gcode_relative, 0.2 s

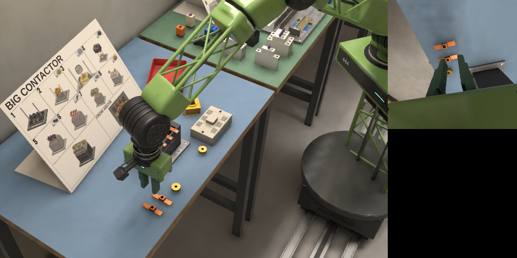R 1006 293 60, 0 0 -100, 62 -79 0, 24. Base. Camera 1154 1017 1024, -24 -66 -71, -94 34 1

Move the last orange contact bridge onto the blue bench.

G91 G1 X-8.5 Y-29.4 Z32.3
